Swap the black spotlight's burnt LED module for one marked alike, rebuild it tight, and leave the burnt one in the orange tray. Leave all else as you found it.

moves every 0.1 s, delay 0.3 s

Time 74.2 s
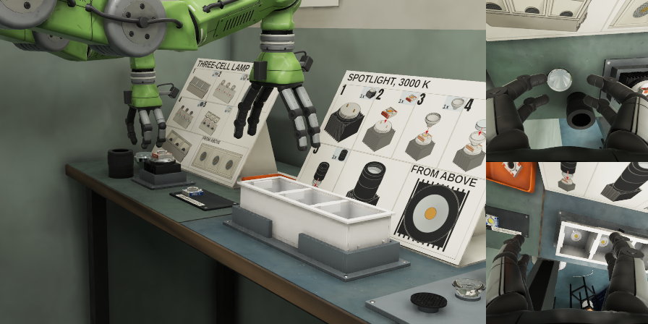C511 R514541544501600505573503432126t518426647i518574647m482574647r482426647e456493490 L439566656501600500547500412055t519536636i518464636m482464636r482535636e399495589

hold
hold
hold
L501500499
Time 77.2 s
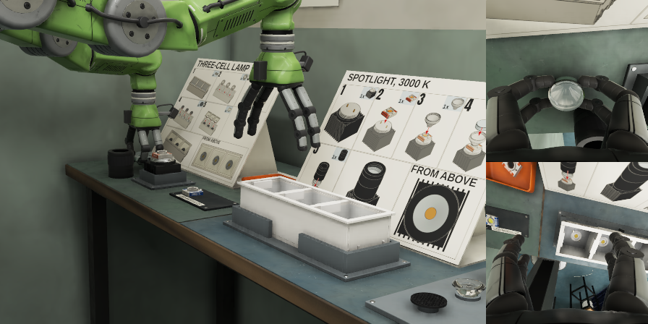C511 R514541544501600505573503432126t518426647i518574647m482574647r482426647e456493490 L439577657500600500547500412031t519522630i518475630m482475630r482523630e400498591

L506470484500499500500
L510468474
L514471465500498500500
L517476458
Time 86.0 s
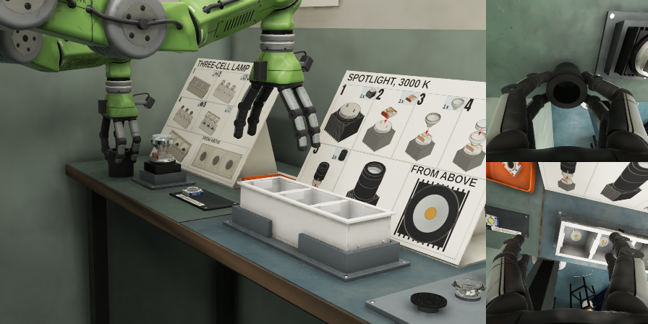C511 R514541544501600505573503432126t518426647i518574647m482574647r482426647e456494491 L427567637500600500556500417042t519528646i518470646m482472646r482528646e388499571

L524453484499495500500e510492503
L533458480499495500500e514491504
L538466477499495501500e517491504
L541478474499495501500e519492503
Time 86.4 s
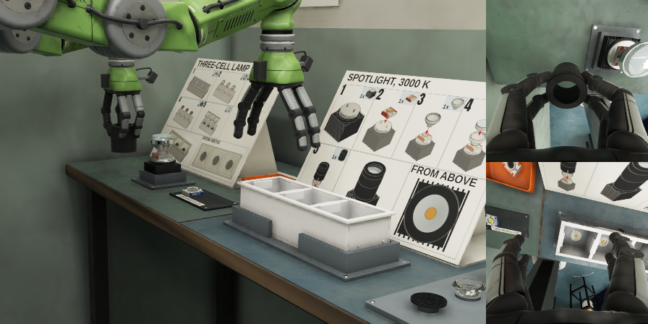C511 R514541544501600505573503432126t518426647i518574647m482574647r482426647e456494491 L432550634500600501560501420042t520528646i518470646m482472646r482528646e389495570

L540490474499496500500e518494501
L530503481500497499500
L516512489500498499500
L505511495
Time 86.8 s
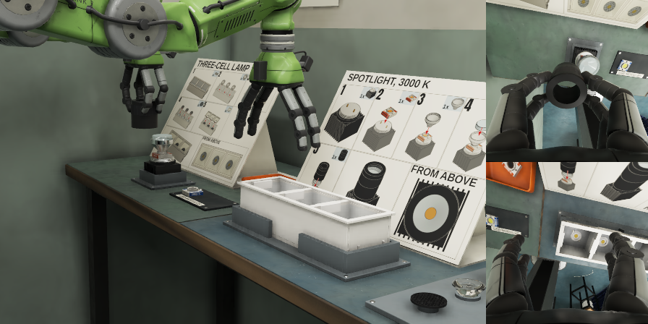C511 R514541544501600505573503432126t518426647i518574647m482574647r482426647e456494491 L448538625499600500566501425042t520528646i518470646m482472646r482528646e396492571

hold
hold
hold
hold
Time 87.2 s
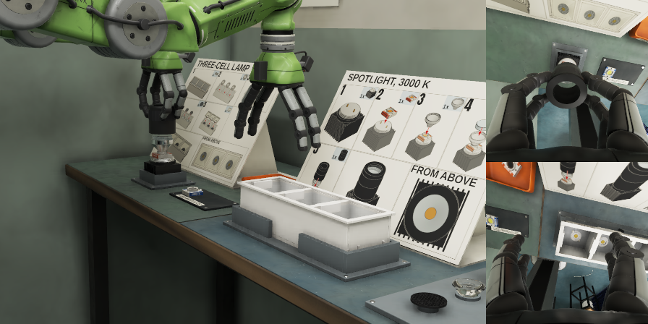C511 R514541544501600505573503432126t518426647i518574647m482574647r482426647e456494491 L454542621500600500567501426042t520528646i518470646m482472646r482528646e398493570

L500501499
L500503500
L500504500
L499504500
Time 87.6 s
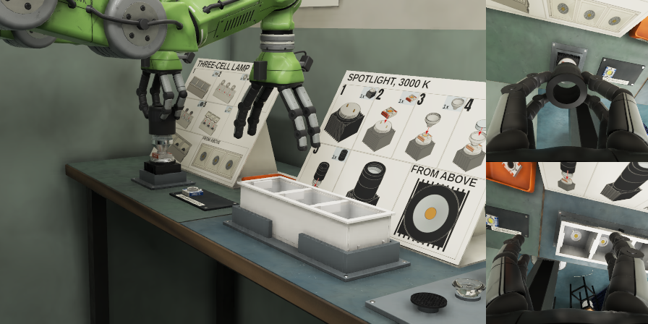C511 R514541544501600505573503432126t518426647i518574647m482574647r482426647e456494491 L454542621500600500567500426042t520528646i518470646m482472646r482528646e397493570

L499505499
L499505499i501550473m501548473r501453474
L499505499t498465484i501550473m501548473r501453474
L499504499i501550473m501548473r501453474
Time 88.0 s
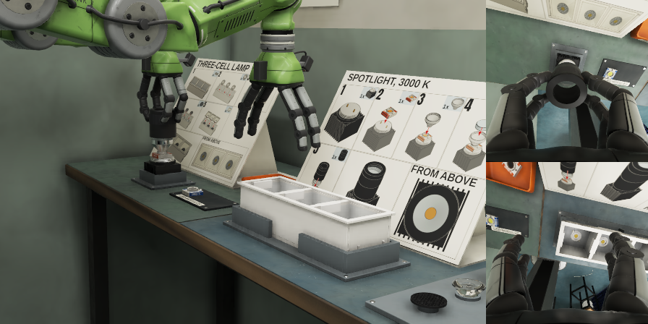C511 R514541544501600505573503432126t518426647i518574647m482574647r482426647e456494491 L454544622500600500567500426042t520528646i518470646m482472646r482528646e397494570

L499505499i501550473m501548473r501453474
L499505499i501550473m501548473r501453474
L499505499i501550473m501548473r501453474
L499505499i502550473m502548473r502453474
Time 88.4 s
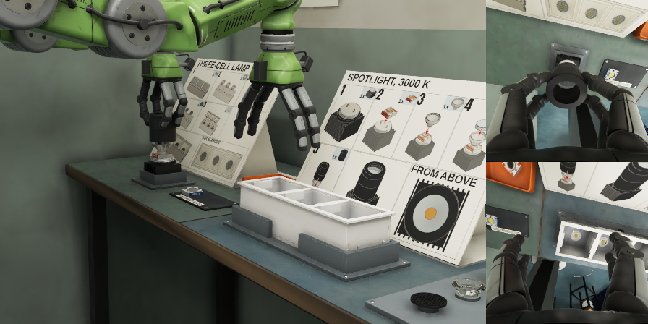C511 R514541544501600505573503432126t518426647i518574647m482574647r482426647e456494491 L454546622500600500567500426042t519528646i518470646m482471646r482528646e397495570

L499505499i502550473m502548473r502453474
L499505499i502550473m502548473r502453474
L500504499i502550473m502548473r502453474
L500504499i502550473m502548473r502453474
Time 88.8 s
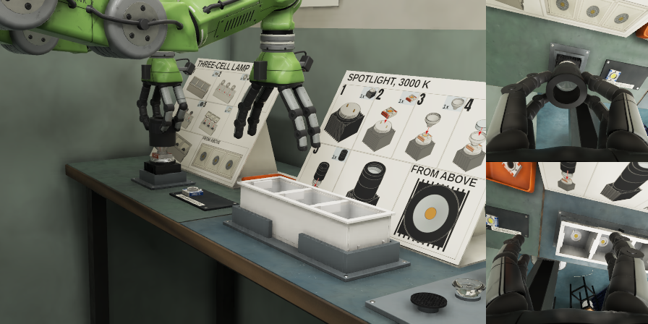C511 R514541544501600505573503432126t518426647i518574647m482574647r482426647e456494491 L454549621500600500567500426042t519528646i518470646m482471646r482528646e397497570

L499504499i502550473m502548473r502453474
L499505499i502550473m502548473r502453474
L499505500i502550473m502548473r502453474
L499505500i502550473m502548473r502453474
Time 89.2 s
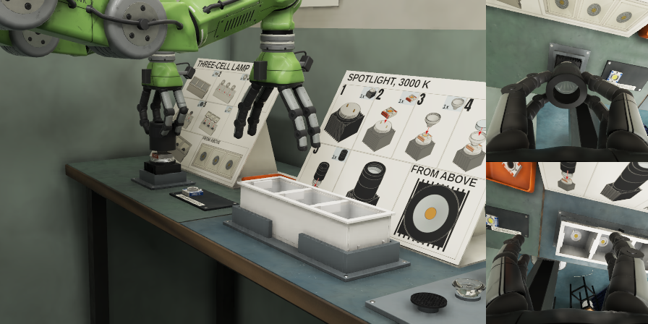C511 R514541544501600505573503432126t518426647i518574647m482574647r482426647e456494491 L454551621500600500567500426042t519528646i518470646m482471646r482528646e397497570

L499505499i502550473m502548473r502453474
L499504499i502550473m502548473r502453474
L500504499i502550473m502548473r502453474
L500504499i502550472m502548473r502453474
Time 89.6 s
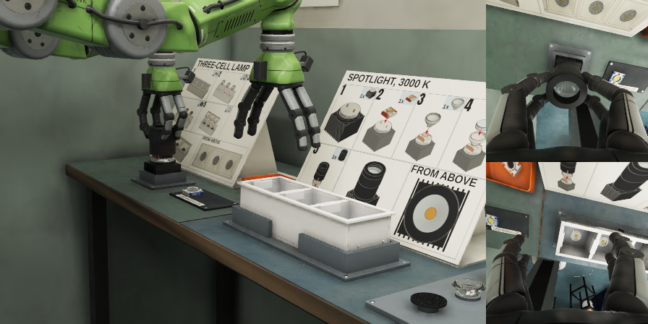C511 R514541544501600505573503432126t518426647i518574647m482574647r482426647e456494491 L454554621500600500567500426042t519528646i518470646m482471646r482528646e397499570

L499503499i502550472m502548473r502453474
Li502550472m502548473r502453474
Li502549473m502548473r502453474
Li502549473m502548473r502453474
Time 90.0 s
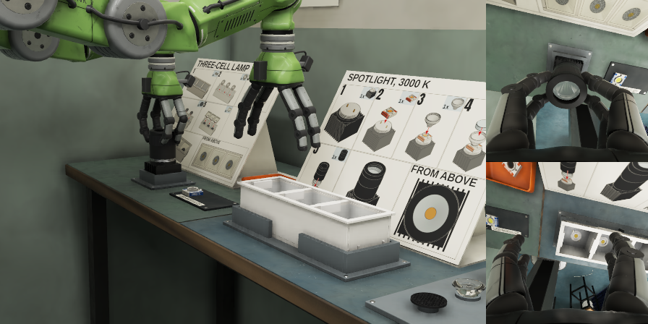C511 R514541544501600505573503432126t518426647i518574647m482574647r482426647e456494491 L454555621500600500567500426042t519528646i518470646m482471646r482528646e397499570

Li502549473m502548473r502453474
L499499500500505500500i502550473m502548473r502453474
L499499500500511500500i502550473m502548473r502453474
L500499499500522500500i502550473m502548473r502453474
L500499499500533500500i502550473m502548473r502453474
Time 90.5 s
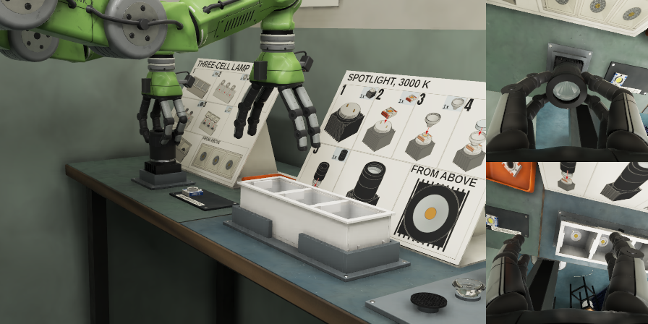C511 R514541544501600505573503432126t518426647i518574647m482574647r482426647e456494491 L454556621500600500567500426042t519528646i518470646m482472646r482528646e397499570

L500499499500544500500i502549473m502548473r502453474
L499500499500552500500i502549473m502548473r502453474
L499500499500555500500i502549473m502548473r502453474
L499499499500556500500i502550473m502548473r502453474
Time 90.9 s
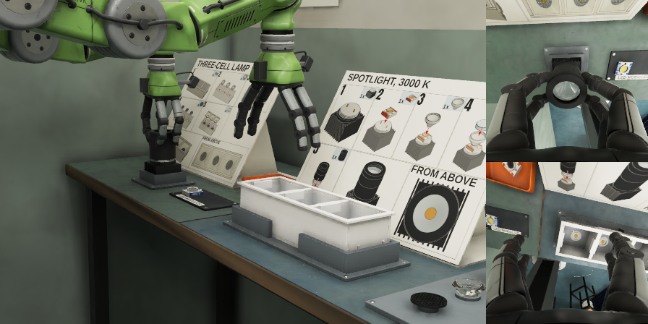C511 R514541544501600505573503432126t518426647i518574647m482574647r482426647e456494491 L454556621500600500544500410042t519528646i518470646m482471646r482528646e397500570

L500499499500556500500i502549473m502548473r502453474
L500499499500556500500i502549473m502548473r502453474
L500499499500556500500i502550473m502548473r502453474
L500500499500556500500i502550473m503548473r503453474
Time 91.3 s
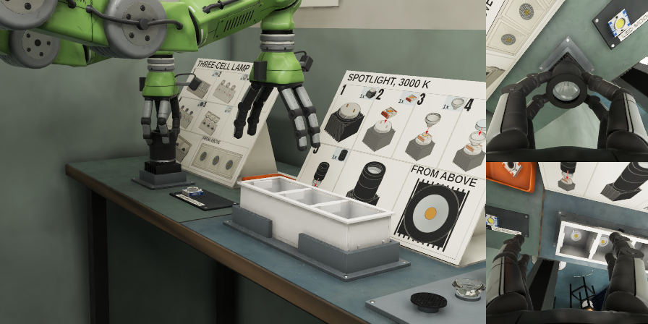C511 R514541544501600505573503432126t518426647i518574647m482574647r482426647e456494491 L454556621500600500461500408042t519528646i518470646m482471646r482528646e397504570

L500500499500556500500i503550473m503548473r503453474
L499500499500556500500i503550473m503548473r503453474
L499500499500556500500i503550473m503548473r503453474
L499499499500556500500i503550473m503548473r503453474
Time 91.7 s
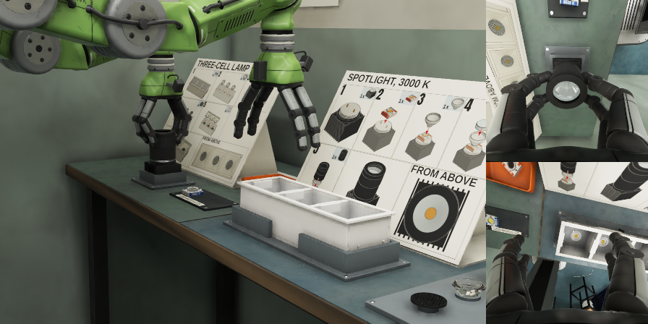C511 R514541544501600505573503432126t518426647i518574647m482574647r482426647e456494491 L454556622500600500407500463042t519528646i518470646m482472646r482528646e397506570

L500499498500556500500i503550473m503548473r503453474
L499499498500556500500i503550473m503548473r503453474
L499499499500556500500i503550473m503548473r503453474
L499500499500557500500i503550473m503548473r503453474
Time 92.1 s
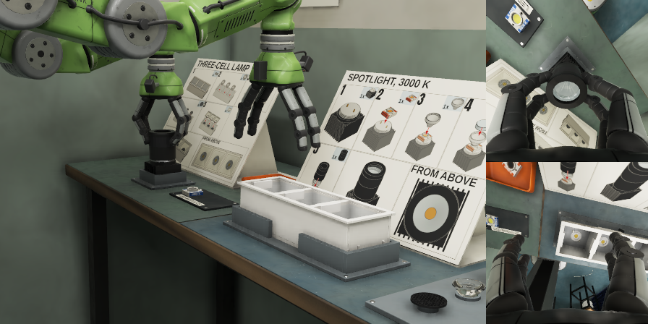C511 R514541544501600505573503432126t518426647i518574647m482574647r482426647e456494491 L454556622500600499409500541042t519528646i518470646m482472646r482528646e398508571

L499500499500557500500i503550473m503548473r503453474
L499499499500556500500i503549473m503548473r503453474
L499499499500556500500i503550473m503548473r503453474
L499499499500556500500i503550472m503548473r503453474
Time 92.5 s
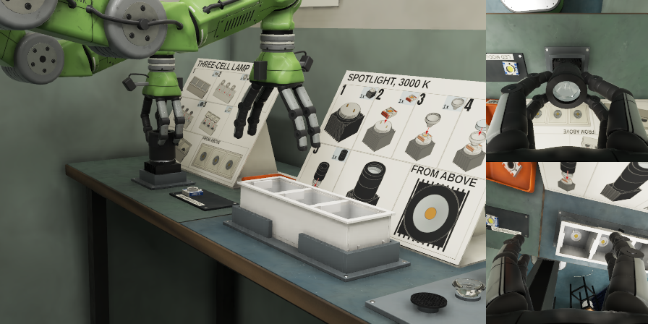C511 R514541544501600505573503432126t518426647i518574647m482574647r482426647e456494491 L454556622500600500465500594042t519528646i518470646m482472646r482528646e398511571

L499499499500556500500i503550472m503548473r503453474
L499499499500556499500i503550472m503548473r503453474
L499499499500556499500i503549473m503548473r503453474
L499499499500555500500i503549473m503548473r503453474
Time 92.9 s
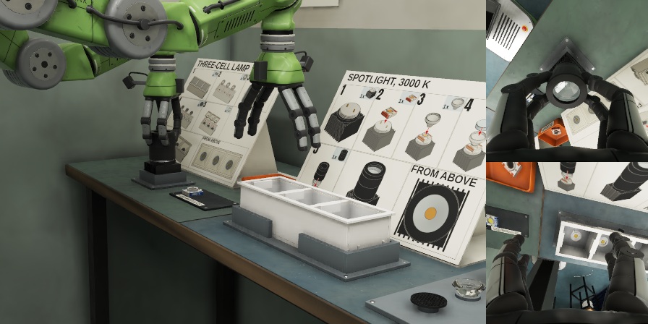C511 R514541544501600505573503432126t518426647i518574647m482574647r482426647e456494490 L454556621499600500542501591042t519528646i518470646m482472646r482528646e399513572

L499499499500546500500i503549473m503548473r503453474
L499499499500534500500i503550472m503548473r503453474
L499499500500519500500i503550473m503548473r503453474
L499499499500508500500i503550473m503548473r503453474
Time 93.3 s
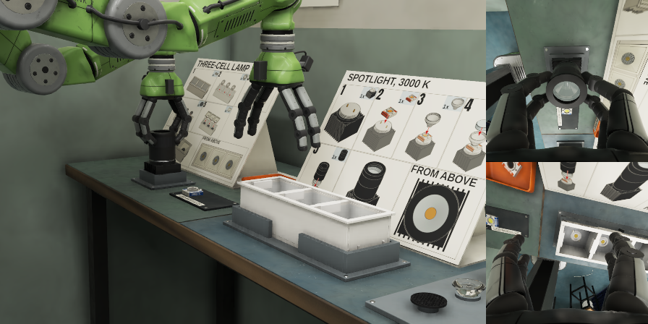C511 R514541544501600505573503432126t518426647i518574647m482574647r482426647e456494490 L454556621500600500594500535042t519528646i518470646m482472646r482528646e399515572

Li503549473m503548473r503453474
Li503549473m503548473r503453474
Lt499471489i503542481m503541481r503460482
L499499499500499500500t499489497i501518496m501517496r501483496
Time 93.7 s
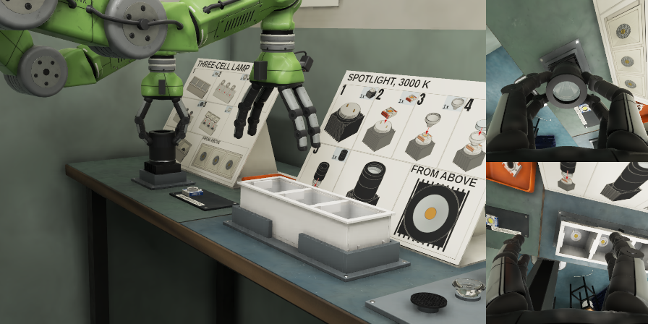C511 R514541544501600505573503432126t518426647i518574647m482574647r482426647e456494490 L454556621500600500599500511042t519528646i518470646m482472646r482528646e399516572

L499499499500497500500t500501500i500500501m500500501r500500501
L499500500500494500500t500501500i500499500m500499500r500501500
L499500500500491500500t500501500i500499500m500499500r500501500
L499500500500482500500t500501499i500499499m500499499r500501499
L499500500500471500500t500504500i500496500m500495500r500505500
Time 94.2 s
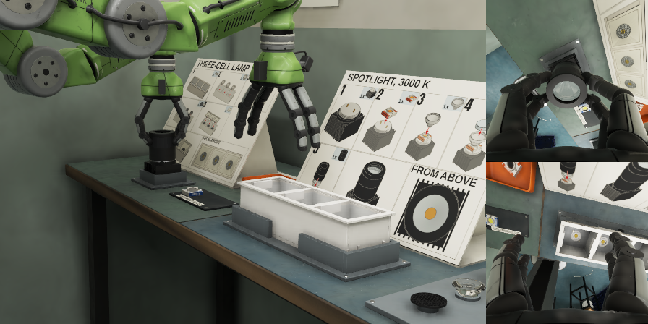C511 R514541544501600505573503432126t518426647i518574647m482574647r482426647e456494491 L454556621500600500599500514046t519530646i518468647m482470647r482530647e399516572

L499500500500458500500t499507500i500493500m500492500r500509500
L499499499500450500500t499507501i500494500r500509500
L499499499500446500500t499504501i500497500m500496500r500505500
L500499499500445500500r500501500
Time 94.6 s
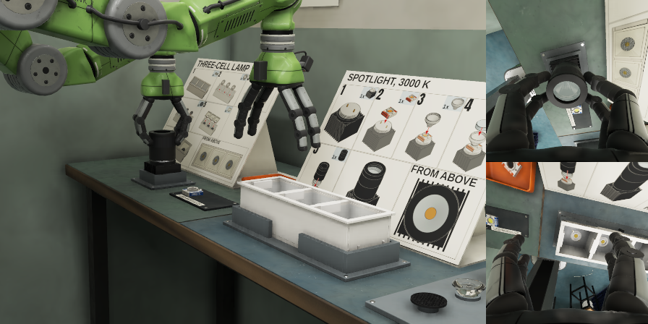C511 R514541544501600505573503432126t518426647i518574647m482574647r482426647e456494491 L454556622499600500590501543052t519534646i518466646m482467646r482533646e399514572

L499499499500445500500
L499499499500445500500
L499499500500445500500
L500499499500445500500e500495500
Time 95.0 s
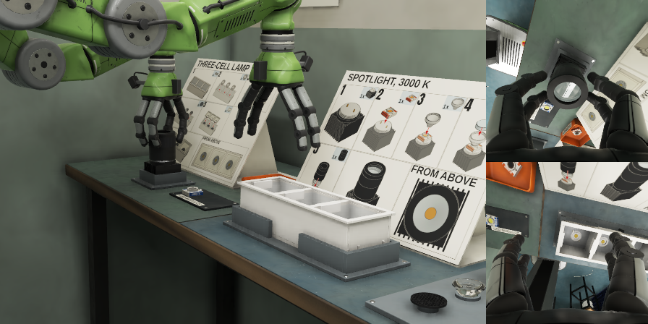C511 R514541544501600505573503432126t518426647i518574647m482574647r482426647e456494491 L454556621500600499535501594061t518539647i518461647m482462647r482539646e398511571

L500499499500445500500
L500500499500444500500
L499500500500445500500
L499499500500445500500
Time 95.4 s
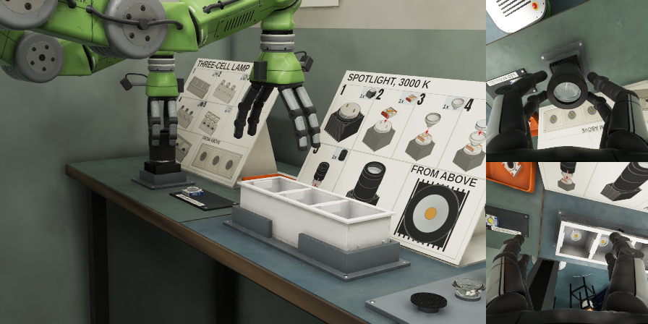C511 R514541544501600505573503432126t518426647i518574647m482574647r482426647e456494491 L454556621500600499459500591061t518539647i518461647m482462647r482539646e398509571

L499499499500445500500
L499499499500445500500e500495499
L499499499500444500500
L500499500500444500500
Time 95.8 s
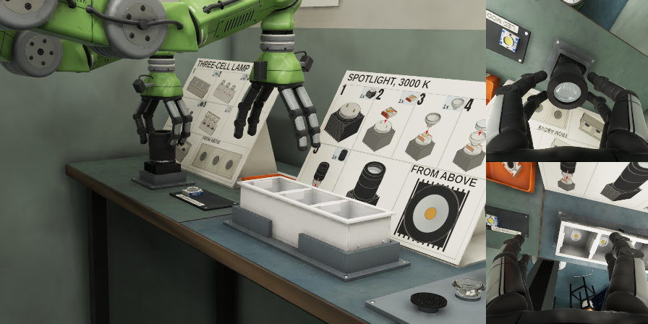C511 R514541544501600505573503432126t518426647i518574647m482574647r482426647e456494491 L454556621500600500406500535061t518539647i518461647m482462647r482539646e397505570

L500499499500445500500
L499500499500445500500
L499499499500445500500
L499499499500445500500
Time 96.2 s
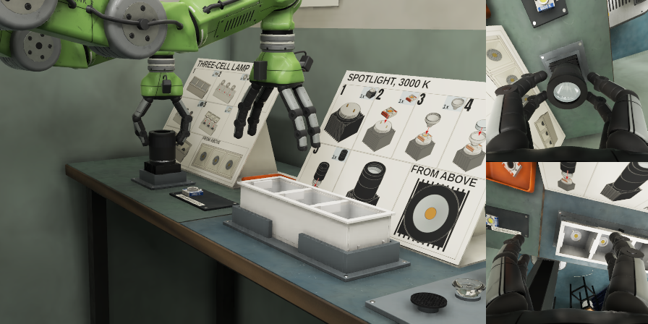C511 R514541544501600505573503432126t518426647i518574647m482574647r482426647e456494491 L454556622500600500405500468061t518539647i518461647m482462647r482539646e397503570

L499499499500445500500e500495500
L499499499500445500500
L499499499500445500500
L499500499500444500500
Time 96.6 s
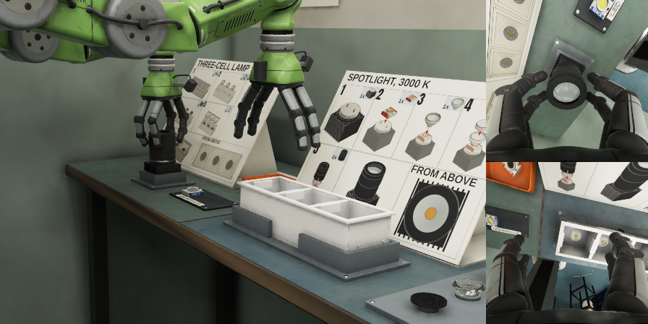C511 R514541544501600505573503432126t518426647i518574647m482574647r482426647e456494491 L454556621500600500465500406061t518539647i518461647m482462647r482539646e397499570

L499500499500444500500
L500499500501446500500
L500499500501454500500
L499499499500466500500e501497501
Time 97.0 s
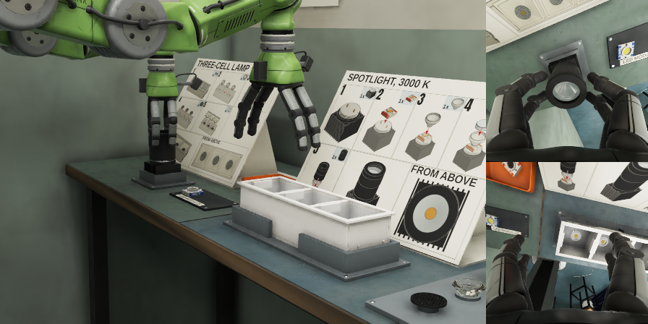C511 R514541544501600505573503432126t518426647i518574647m482574647r482426647e456494491 L454556621500600500541500409061t518539647i518461647m482462647r482539646e396496570

L499499499500480500500
hold
hold
hold
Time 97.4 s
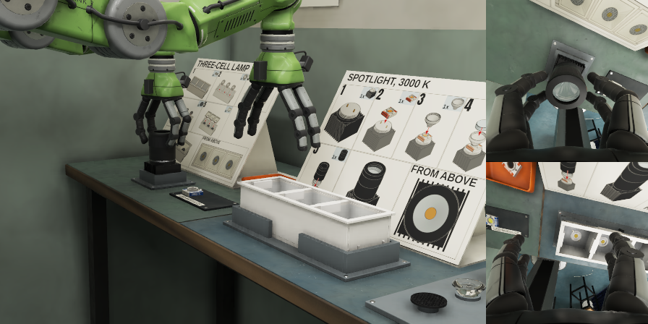C511 R514541544501600505573503432126t518426647i518574647m482574647r482426647e456494491 L454556621500600500585500447061t518539647i518461647m482462647r482539646e397494570

L499500499500502500500t500495500i500505500m500505500r500495500
L499500499500503500500
L499499499500506500500t500495500i500505500m500505500r500495500
L499499500500510500500t500495500i500505500m500505500r500495500
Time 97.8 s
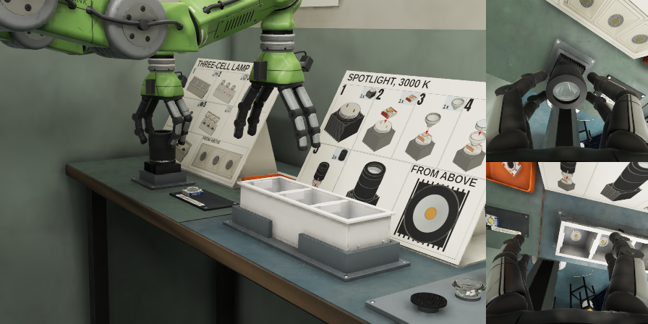C511 R514541544501600505573503432126t518426647i518574647m482574647r482426647e456494491 L454556621500600500586500449060t518538647i518462647m482462647r482538646e397494570

L499499500500519500500t500494500i500505500m500505500r500495500
L499499500500530500500t500494500i500505500m500505500r500495500
L499500499500542500500t500499500i500501500m500501500r500499500
L499500499500550500500t500485496i500520495m500520495r500480495
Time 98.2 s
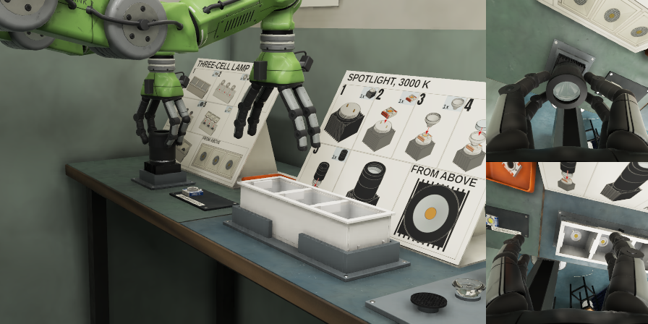C511 R514541544501600505573503432126t518426647i518574647m482574647r482426647e456494491 L454556621500600500580500440049t518532647i518467647m482467647r482533647e397494570

L499500499500554500500t500471489i500539484m500539484r500461484
L499500499500555500500t500462482i500551472m500551472r500450473
L499499499500555500500
L500499500500554500500r500453474
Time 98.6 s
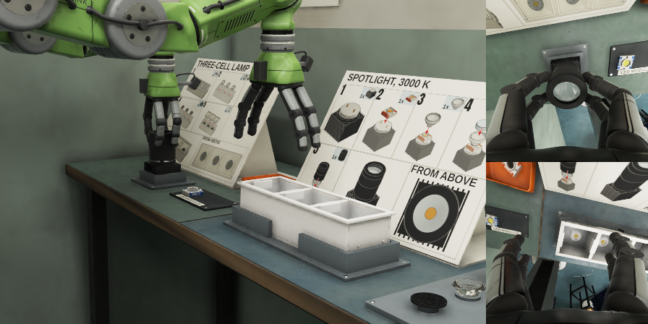C511 R514541544501600505573503432126t518426647i518574647m482574647r482426647e456494491 L454556621500600500522500402043t519529647i518470646m482470646r482529646e397497570

L500499500500555500500
L499499499500555500500
L499499499500555500500
L500499499500554500500
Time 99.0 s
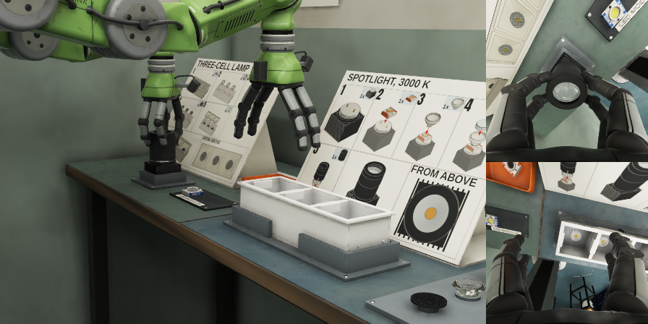C511 R514541544501600505573503432126t518426647i518574647m482574647r482426647e456494491 L454556621500600500456500410041t520528646i518470646m482471646r482528646e397499570

L500499499499554500500
L499499499499555500500
L499499499500555500500
L500499499500555500500
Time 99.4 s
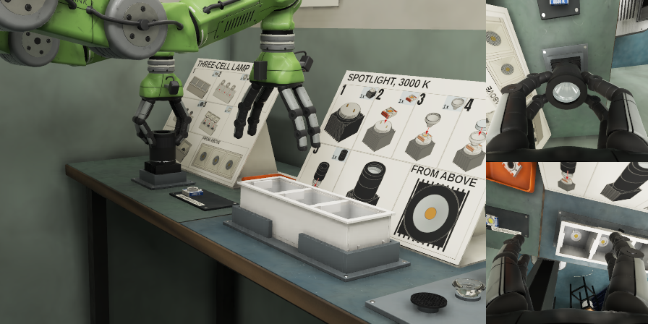C511 R514541544501600505573503432126t518426647i518574647m482574647r482426647e456494491 L454556622500600500403500475041t520527646i518470646m482471646r482528646e397502570

L500499499500554500500
L499499499500555500500
L499499499500555500500
L499499499500555500500
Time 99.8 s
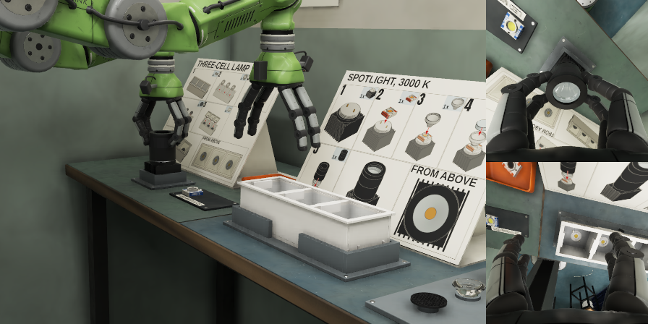C511 R514541544501600505573503432126t518426647i518574647m482574647r482426647e456494491 L454557622500600500414500551041t520527646i518470646m482471646r482528646e397505570

L499499499500555500500
L499499499500554500500
L499499498500555500500
L499499498500555500500
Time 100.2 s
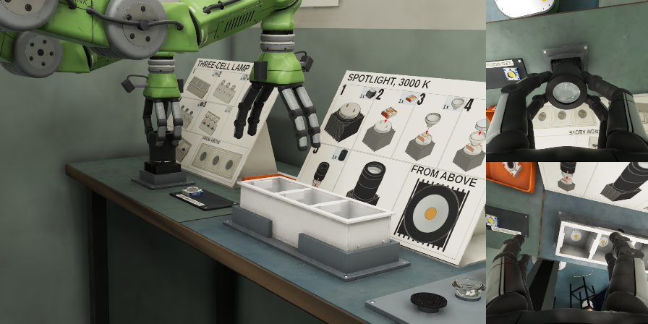C511 R514541544501600505573503432126t518426647i518574647m482574647r482426647e456494491 L454557622500600499474501597041t520527646i518470646m482471646r482528646e398508571

L499499499501555500500
L499499499500555500500t498466484i501549473m501549473r501453475
L499499499500554500500i501549473m501549473r501453475
L499499499500552500500i501549473m501549473r501453475
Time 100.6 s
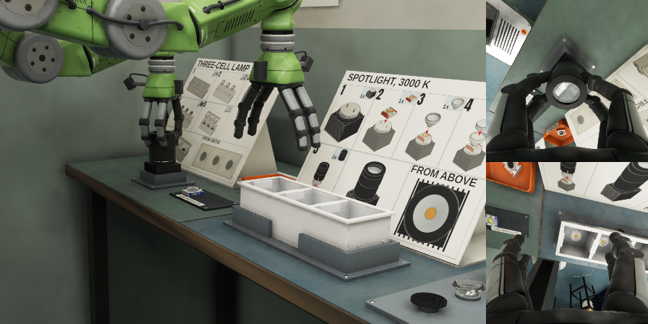C511 R514541544501600505573503432126t518426647i518574647m482574647r482426647e456494491 L454557622500600500549500587041t520527646i518470646m482471646r482528646e398510571

L499499499500544500500i501549473m501549473r501453475
L499499499500533500500i501549473m501549473r501453475
L499499499500519500500i501549473m501549473r501453475
Li501549473m501549473r502453475e502513502
